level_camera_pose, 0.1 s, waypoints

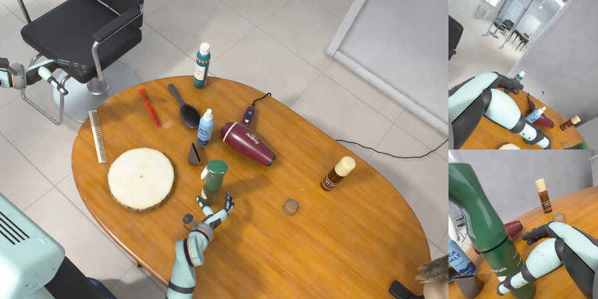R 128 1050 427, -16 38 91, 99 0 17, 79, tips 13 -6 105, 18 85 106, 3 86 105. L -269 803 630, 94 14 -30, -28 -17 -95, 81, tips 13 10 103, 18 -89 104, 3 -89 105. Camera 1157, 13 86 49, 99 -15 0
R532762357484538591599500517079t500500500i500500500m500500500 L433701407594514470472483405081t500500500i500500500m500500500

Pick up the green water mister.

R531765362483537591598500518079t500499500m500501500
